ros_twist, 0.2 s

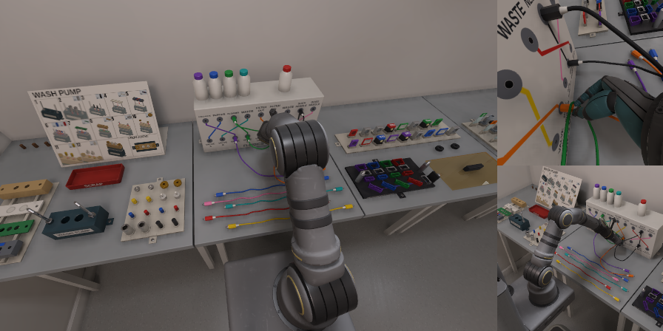R 626 -72 77, 79 16 -59, -19 -85 -49, 0, tips 8 34 104, 13 48 105, 5 37 55. Base. Head -10 51. Camera 12 146 675, 62 -11 -78, -17 -98 0

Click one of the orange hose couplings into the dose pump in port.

twist: {linear: {x: -0.016, y: -0.003, z: -0.007}, angular: {x: 0.00, y: 0.00, z: 0.00}}
gripper: {position: 0.000}
thumb: {thumb_x: 0.000, thumb_y: 0.000, thumb_z: 0.000}
index: {index_x: 0.000, index_y: 0.000, index_z: 0.000}
middle: {middle_x: 0.000, middle_y: 0.000, middle_z: 0.000}
cmd_vel: {linear: {x: 0.002, y: 0.000}, angular: {z: 0.00}}
head: {pan: 0.00, tilt: 0.00}
